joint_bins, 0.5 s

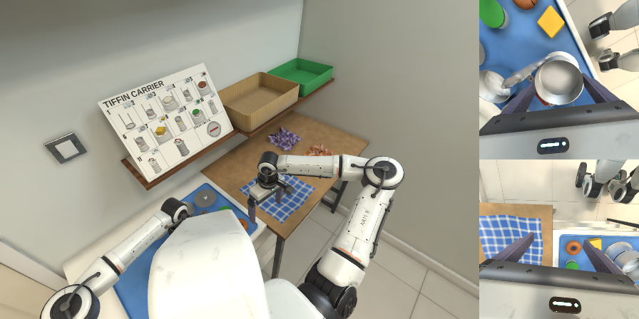R joints -20 118 23 115 -66 79 -147, 379 -363 157, 0 0 -100, 0 100 0, 128. L joints 102 -2 -102 72 -75 82 -35, 469 -63 91, 0 0 -100, -96 28 0, 112. Torso joints 282. Base. Camera 38 -4 900, 59 -43 -69, -62 -78 -5

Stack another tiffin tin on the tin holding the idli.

128 128 128 128 128 128 128 255 127 128 127 128 127 127 128 255 128 128 128 128
